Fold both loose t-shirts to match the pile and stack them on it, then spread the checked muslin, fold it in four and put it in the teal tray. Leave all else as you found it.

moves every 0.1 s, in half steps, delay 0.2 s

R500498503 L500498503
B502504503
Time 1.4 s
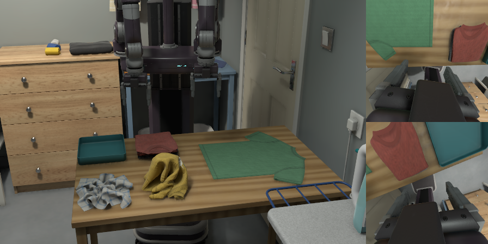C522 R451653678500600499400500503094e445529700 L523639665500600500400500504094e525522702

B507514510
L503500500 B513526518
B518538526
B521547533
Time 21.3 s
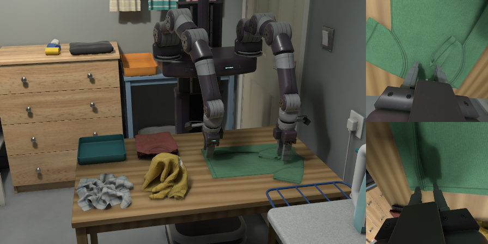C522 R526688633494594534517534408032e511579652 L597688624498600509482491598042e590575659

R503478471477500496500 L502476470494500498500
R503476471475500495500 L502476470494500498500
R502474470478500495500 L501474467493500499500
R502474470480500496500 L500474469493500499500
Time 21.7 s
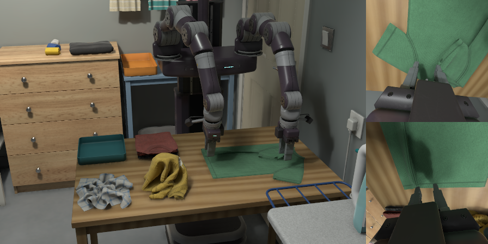C522 R527684626497598519518520404032e511572652 L598684617499600505482495598042e590574659

R501474474481500497500 L500474472
R501478480484500497500 L501478477496500499500
R500484484488502498500 L500484484
R501488490 L501488490
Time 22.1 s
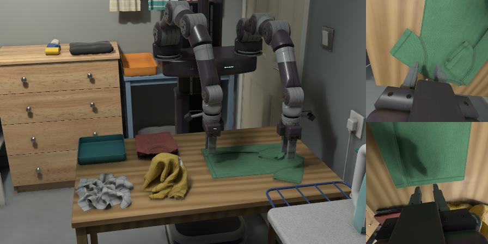C522 R527679620500600504518504402032e510565655 L598679610500600502482498598042e589573659

R500494497497500500500
hold
hold
hold
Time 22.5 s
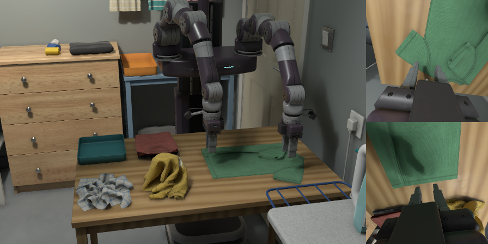C522 R527677618500600500517500402032e510563655 L598677608500600501482499598042e589573659

hold
R499498502 B502500500
B512500500
B525500501
B536499502
B540499501
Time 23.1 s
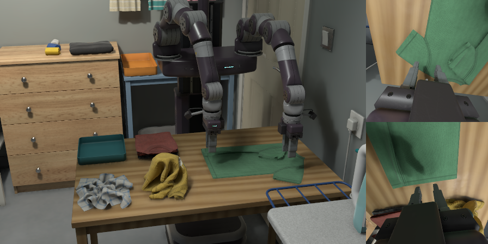C522 R528676617500600500517500402032e510563653 L599676607500600500482500598042e589573657

B537500501
B526500501
B512500500
hold
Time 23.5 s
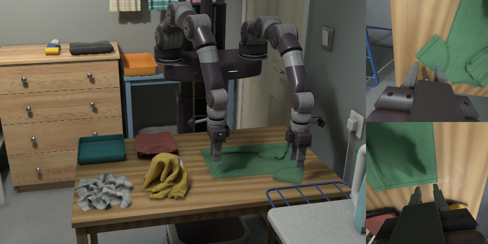C522 R531678599500600501518501402032e513563637 L602678589500600501482499598042e592573641

hold
hold
hold
hold
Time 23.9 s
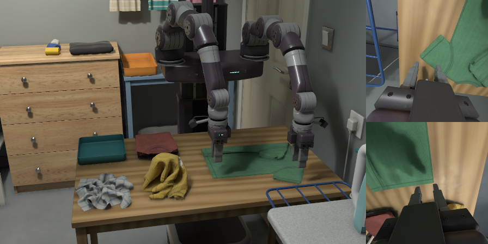C522 R531676598500600500518500402032e514563635 L602676588500600500482500598042e593572638

hold
hold
hold
hold
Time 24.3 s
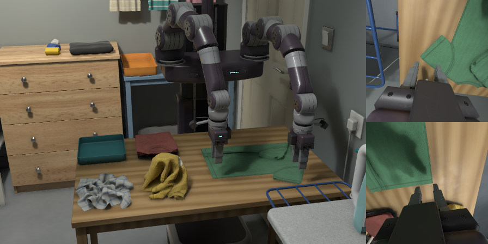C522 R532677596500600500518500402032e514563634 L603677587500600501482499598042e593573638

R500516500 L498516499
R498536499 L500536497500500500496
R500548497 L500548494
R498552499 L500552494497500500496
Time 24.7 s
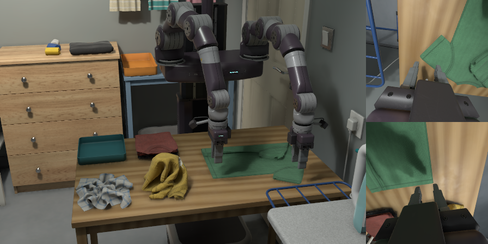C522 R531678597500600500518500402032e514564634 L603678587500600501482499598042e593575638

R498548499 L498548496
R498538499 L498538499
R500520500 L499520502
R499506502 L499504502
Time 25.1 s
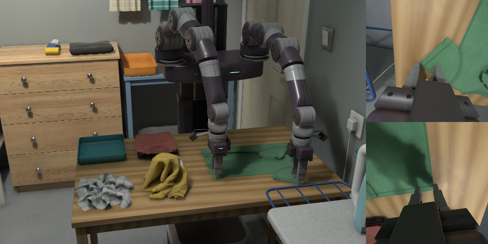C522 R531690596500600501518501402032e515575632 L603690585500600500482500598037e593586637

hold
hold
hold
hold
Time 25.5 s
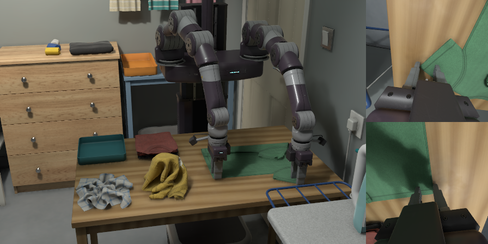C522 R531693596500600500518500402032e515577631 L602693585500600500482500598037e593589637

hold
L499496502
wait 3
L500500503
R499502502 L500502503
R499504502 L499504502
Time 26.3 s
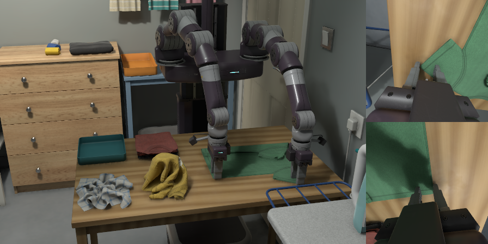C522 R531693596500600500518500402032e515577631 L602692585500600500482500598037e593589637

R499504502 L499504502
R500504503 L499504502
hold
R499504502
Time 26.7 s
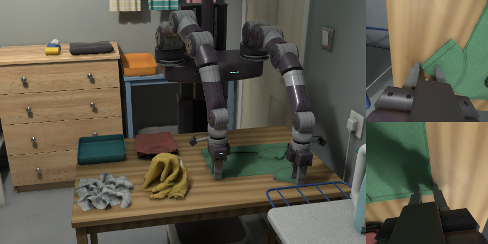C522 R531693596500600500518500402032e515578631 L603693585500600500482500598037e593590637

hold
hold
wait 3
R498504506500500500494 L499506504500500500493
R497504510 L497504510
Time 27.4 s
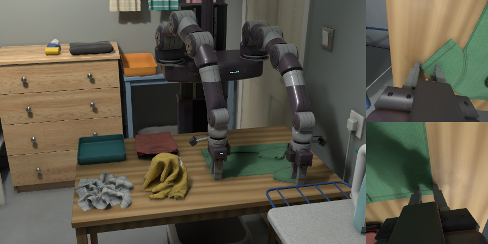C522 R531693596500600500518500402032e515578631 L603693585500600500482500598037e593591637

R497504510500500500497 L497504513500500500490
R497504510 L498504512
R498504509500500500496 L499504510500500500496
R497504510 L498504512
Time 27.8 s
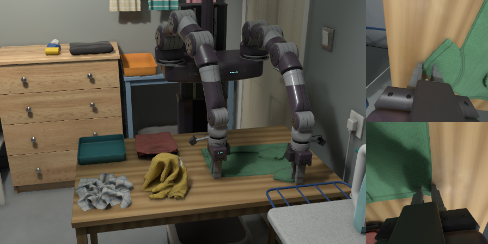C522 R531693597500600500518500402023e515578631 L602693586500600500482500598025e593590637

R498504509500500500496 L497504510500500500495
R498504509 L497504510
R499504507500500500496 L498506509500500500495
R498504509 L497504510
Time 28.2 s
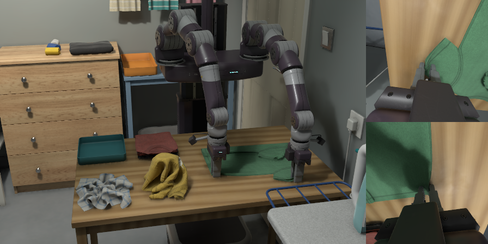C522 R531693598500600500518500402015e515577632 L602693588500600500482500598016e593588637

R496504507500500500494 L498504509500500500494
R496504507500500500494 L499504507500500500495
hold
hold
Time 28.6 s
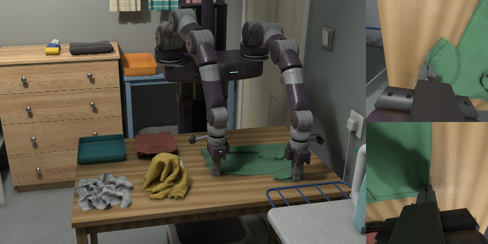C522 R531693599500600500518500402006e515577632 L602693589500600500482500598004e593587637

hold
R499504504500500500490
hold
R499506504
hold
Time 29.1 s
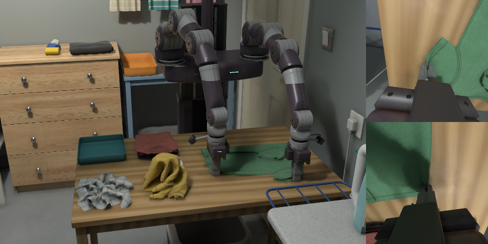C522 R531693599500600500518500402005e515577632 L602693589500600500482500598005e593587637

R499504504 L499506504
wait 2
L499504507
hold
L499504504
L499506504
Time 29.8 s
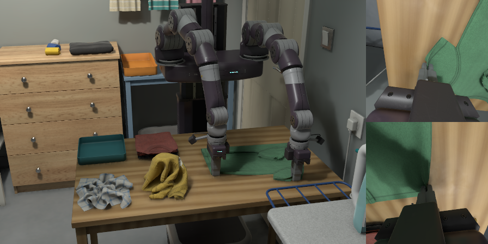C522 R531693599500600500518500402005e515577632 L602693589500600500482500598005e593587637

hold
L499504504
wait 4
L499506504
hold
L499504504
hold
R499506504
hold
R499504504
L499506504
hold
L499504504
hold
hold
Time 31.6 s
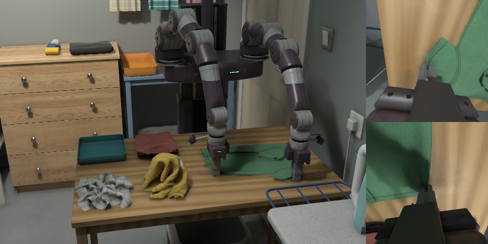C522 R531693599500600500518500402005e515577632 L602693589500600500482500598005e593587637

hold
hold
L499506504
hold
L499504504
hold
R499506504
hold
R499504504
L499506504
hold
hold
L499504504
hold
hold
hold
hold
L499506504
hold
R497506503 L499504504
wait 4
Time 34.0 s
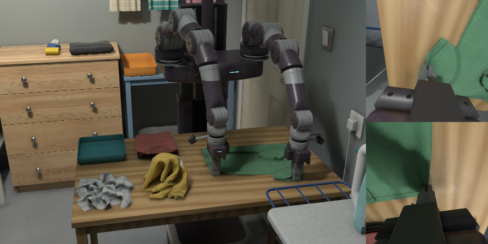C522 R531693599500600500518500402005e515577632 L602693589500600500482500598005e593587637

hold
hold
hold
hold
R499504504
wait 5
L499500504
R499502504 L499496504498500499500
R499500504498498499500 L499490504496500499500
R499496504497498497500 L499482504496500499500
R498492506494500498500 L498476506496500499500
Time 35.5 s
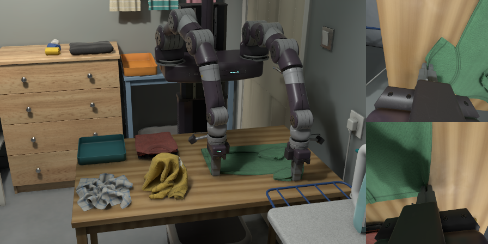C522 R531693599500600500518500402005e515576632 L602693589500600500482501598005e593586637

R498490506494500498500 L498474509494500498500
R498488506494500498500 L498470512493500499500
R498486506493500496500 L498466514493500499500
R499486507493500496500 L497466519491500498500
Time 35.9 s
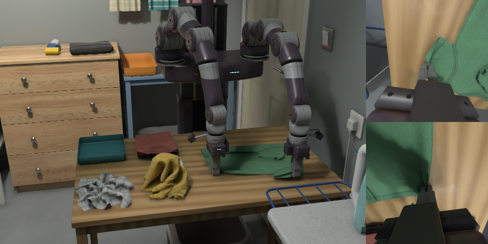C522 R531692600502600496519496402004e515574633 L602689590501600495482505598005e593579638

R498486509491500498500 L495466522491500498500
R495486512490500497500 L494466526491500498500
R498486514491500495500 L494466532491500498500
R505486519494500492500 L494468535491500498500
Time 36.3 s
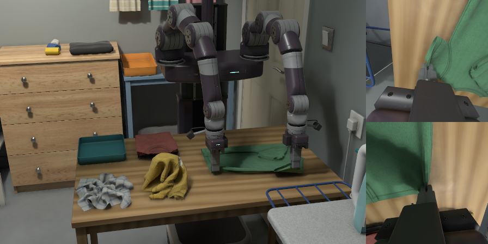C522 R530689601504599490518490402004e515570635 L601682594502599489482511598005e592568640

R500486518491500495500 L495470537491500498500
R494488516490500499500 L494474542491500498500
R495490519491500498500 L492476543493500499500
R495490519490500497500 L491480545493500499500
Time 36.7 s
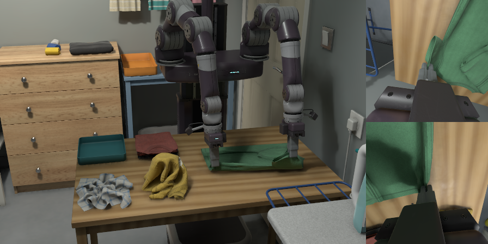C522 R530686604508598484518482403004e514565638 L600675601504598481482519597004e592557644

R496492520490500497500 L491484548491500498500
R498494522490502497500 L490486549491500498500
R496496523491502495500 L491490548491500498500
R495498525491500495500 L493496549490500499500
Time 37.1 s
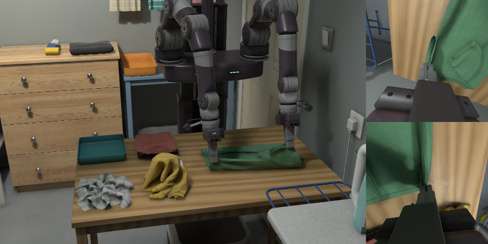C522 R530684608510597477517475405004e510566648 L599670611505597475483526595004e591549649

R495498522491500498500 L491498548490500499500
R495500522491500498500 L491502548491500498500
R496502523490500497500e571452382 L491506548491500498500e500508503
R496502523487500497500 L493508546490500497500
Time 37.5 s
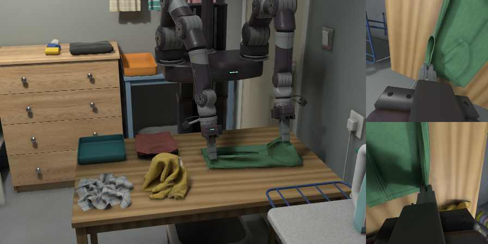C522 R529684612513595470516468406004e506568659 L597669621506594467483533593004e591547653

R473508511479504506500 L495514540491500498500
R476512513485502503500 L494522542491500498500
R493504518488500498500 L491518542488500498500
R493506520490500497500 L491520539490500499500
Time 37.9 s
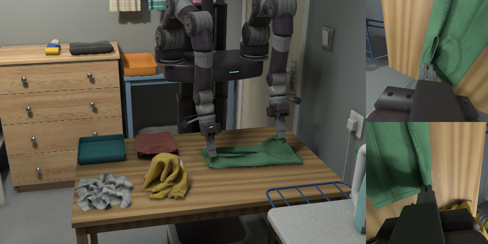C522 R529685616516592464515462409004e515563645 L596672631507592461483540590004e591550653

R496508517491500495500 L494524535491500498500
R498510512491500495500 L497528526491500498500
R498512509491502498500 L498528522491500498500
R498510509491500498500 L496528520491500498500
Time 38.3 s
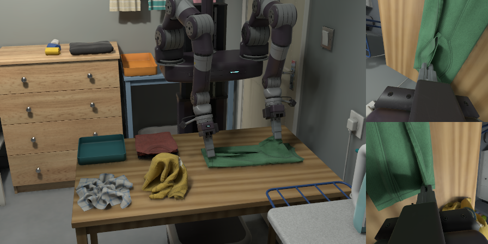C522 R528686620518588457514454412004e516566647 L594677639508588454484547587004e592558652

R499508507493500496500 L496528517491500498500
R498508506493500496500 L497526513493500499500
R496508505493500496500 L498522509493500499500
R499506502494500498500 L499518504494500498500
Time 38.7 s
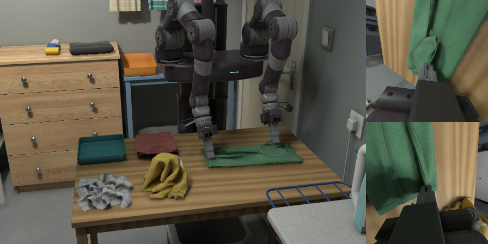C522 R528689622520585452513449415004e517570647 L594684643510585448485553584004e593570651

R500506503496500499500 L499516504496500499500
R500504503496500499500 L497512503
Re527514455 L499508502497500500500
R499500502
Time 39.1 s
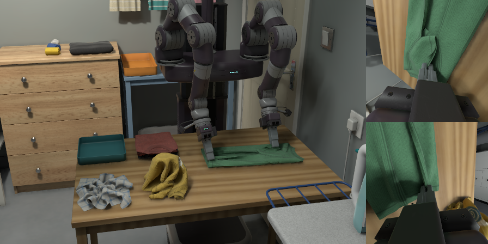C522 R528691622521583448512445417004e517574648 L594688644510583445485556581004e594577651

L499498502498500499500
Re576534378 L499498502e494500498
Re586540363 Le503500497
hold
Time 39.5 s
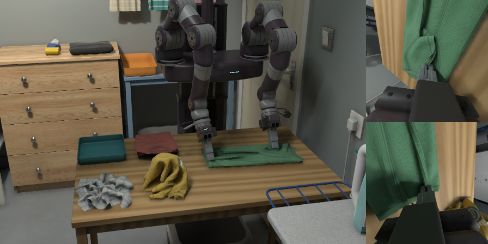C522 R528691622522582447512444418004e517575648 L594689644510582444485557581004e594579651

hold
hold
hold
hold
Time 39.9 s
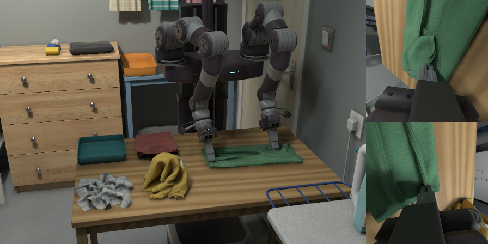C522 R528691621521583448512445417004e528579631 L594690644510582444485557581004e593579651

hold
hold
R500496497
R500492494
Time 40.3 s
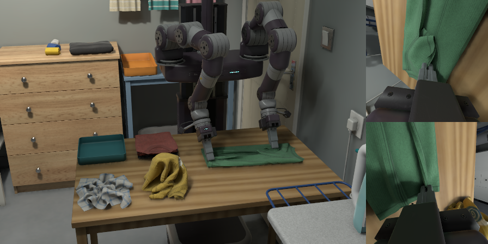C522 R527691622522582447512444418004e528580631 L594689644510582444485557581004e593579651

R501490490
R502492486
R503496484
R503498484
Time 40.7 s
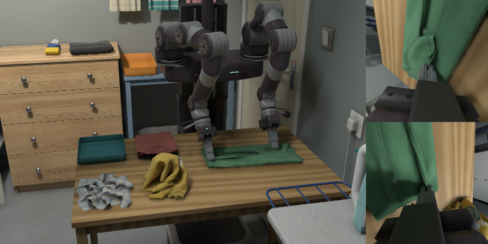C522 R528690621522582447512444418004e527578631 L594690644510582444485557581004e593579651

R500500487
R499502492
hold
R500498500
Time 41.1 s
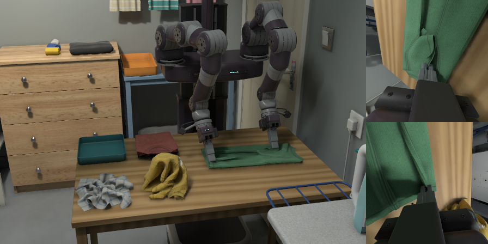C522 R528690617522582447512444418004e526576630 L594690644510582444485557581004e593579651

hold
hold
R498498499498500499509 L500498500500500500496
R500498497500500500510 L501496496500500500507
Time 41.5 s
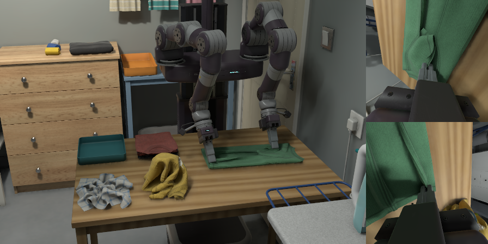C522 R528690616522582447512444418004e525576629 L594690644510582444485557581004e593579651

R501496496500500500505 L501496493
R501494493500500500507 L501494493500500500511
R501492493 L500492494
R501490496500500500518 L500490497500500500508
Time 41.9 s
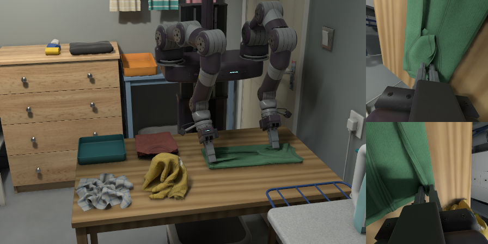C522 R529690615522582447512444418011e525576629 L594689643510582444485557581011e594578650

R500490500 L500488500
R497488503 L499486502
R495486512 L498484509
R495484519498500499505 L496482517500500500504
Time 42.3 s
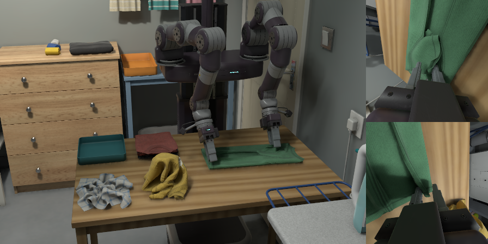C522 R529688614521582447512444418029e525574629 L594687642510582444485557581030e594576650

R496482523 L495482519
R495482525503500500500 L496482515501500498500
R494482526513500506500 L497482510512500502500
R492482525525500511500 L494484508526500506500
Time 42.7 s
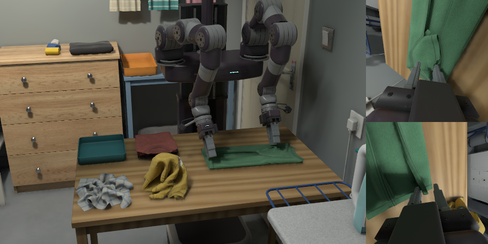C522 R528685617522582447512444418034e526572630 L593684645510582444485557581034e593573651

R492482525529500512500 L492484506532500506500
R491482524531500513500 L489482507532500506500
R491480524531500513500 L486480507533500507500
R491476524531500513500 L485478506533500507500
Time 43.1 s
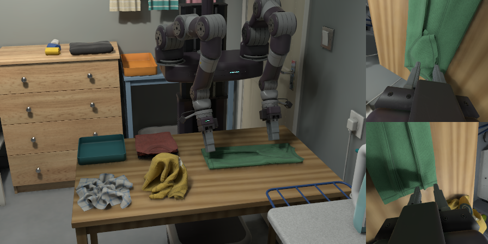C522 R527681623517590460514458410034e525562632 L593680646508590458484543589034e592563651

R491476524529500512500 L482478506532500506500
R492476522527500512500 L481480505530500504500
R492478519525500511500 L483480501525500505500
R493480515521500510500 L486482501522500505500
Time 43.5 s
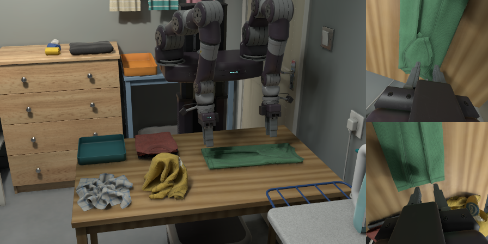C522 R525676628508598482517481403034e522551635 L589676648504598481482519597034e588551652

R493486512515500507500 L489486501516500503500
R496490507510500503500 L492490501512500502500
R498494506
L499498502
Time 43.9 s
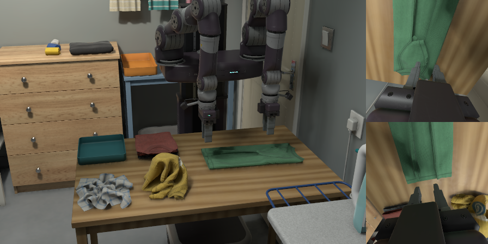C522 R524673631501600497518497402034e520546637 L586672648501600497482503598034e585545652

R499498502
hold
L499498502 B500500501
B500498508
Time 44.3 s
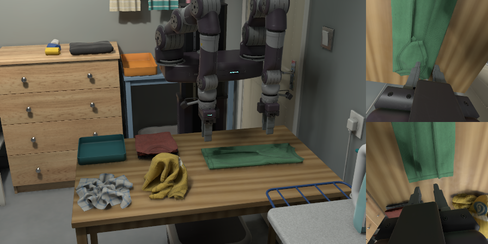C522 R524672632501600500518499402034e520545637 L586672648500600500482500598034e585545652

B499496521
B498493535
B498490547
B498488558
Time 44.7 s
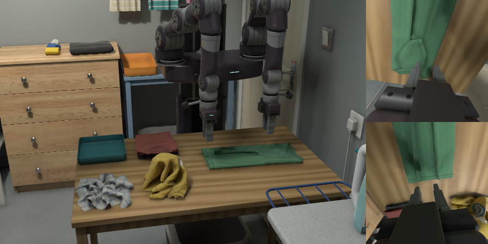C522 R526672631501600500521499402034e522545636 L587672650500600500479500598034e586545654

B497486566
B497485570
B498485570
B498486568
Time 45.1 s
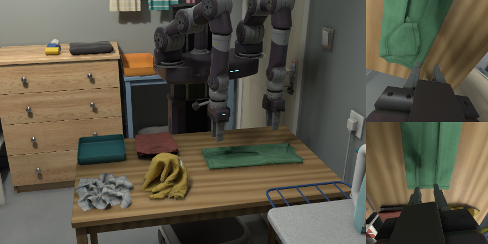C522 R536672632501600500537499407034e531545636 L593672661500600500463500593034e592545665

B497487563
B498489555
B498491544
B499494531
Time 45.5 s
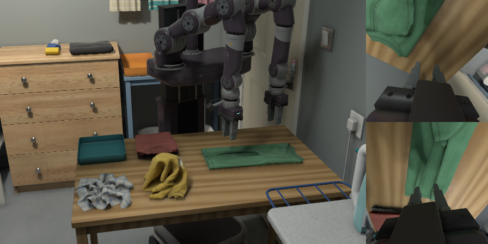C522 R548672635501600500556500417034e542545638 L598672675500600500444500583034e596545679

B499497516
hold
hold
hold
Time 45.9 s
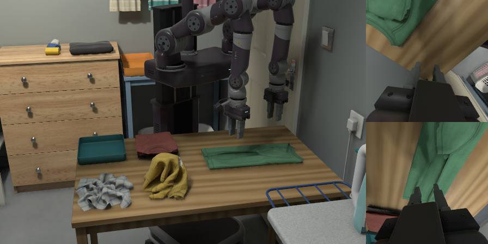C522 R553672637501600500564499423034e548545640 L599672682500600500436500577034e597545685

hold
hold
Re498500499 Le508500491
hold
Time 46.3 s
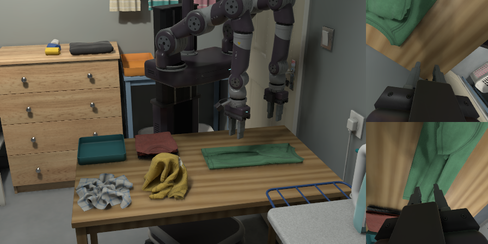C522 R553672637501600500564499423034e548545640 L599672682500600500436500577034e597545685

Re499500502 Le510500485
R497498500 L496498502
R494498495500496500500 L490498497500496500500
R488498490500490500500 L482498493500492500500
